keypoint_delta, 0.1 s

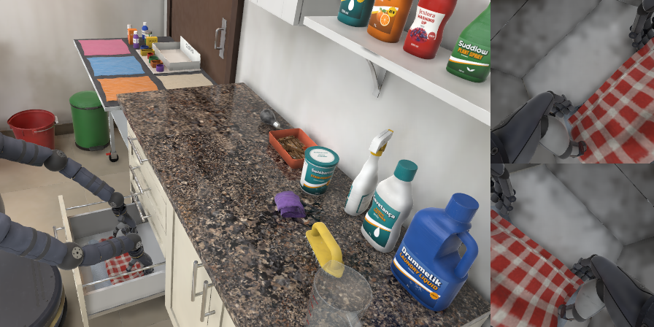R -314 1462 1202, -35 92 -20, 75 40 53, 62, tips 15 8 125, 21 86 125, 4 85 126, -12 85 122, -28 88 109. L -423 1462 1406, -36 91 -19, -85 -41 -33, 62, tips 15 -8 124, 20 -86 125, 4 -85 125, -13 -86 122, -28 -88 109. Base. Camera 1509, 7 56 82, 99 -12 0

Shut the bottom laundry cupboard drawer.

R502499502503502501496499496t500500500i500500500m500500500r500500500l500500500 L502498501506503501499498498t500499500i500500500m501500499r500500500l500500500 B500500500
